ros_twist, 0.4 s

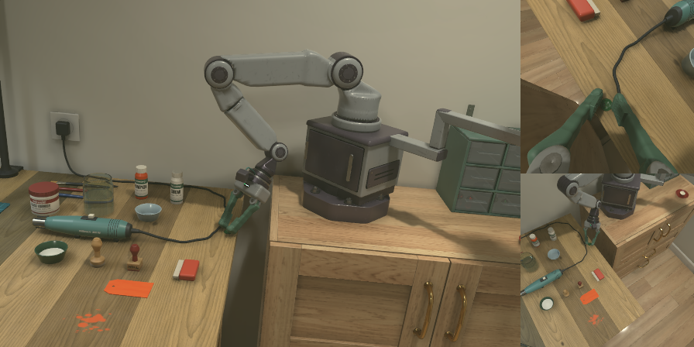R 296 -115 22, 63 -1 -77, -1 -100 1, 16. Camera 1016 721 601, -65 -67 -37, -74 67 8

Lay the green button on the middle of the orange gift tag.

twist: {linear: {x: 0.000, y: -0.010, z: -0.012}, angular: {x: 0.00, y: 0.00, z: 0.00}}
gripper: {position: 0.016}
